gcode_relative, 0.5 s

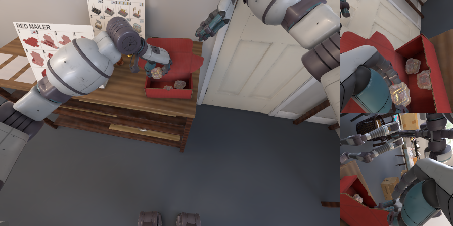R 801 -111 1061, -1 68 -73, -100 2 3, 30, tips 21 32 153, 30 83 155, 6 83 154. L 734 74 906, 30 13 -95, -39 92 0, 49, tips 22 -17 153, 30 -83 155, 6 -91 154. Base. Camera 216 2 1344, 54 2 -84, 3 -100 0

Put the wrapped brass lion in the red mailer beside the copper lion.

T2 G91 G1 X11.7 Y1.2 Z-53.8 A0.0 B0.0 C0.0 S34.8
T2 M100 (thumb) 1.1 0.0 -0.1
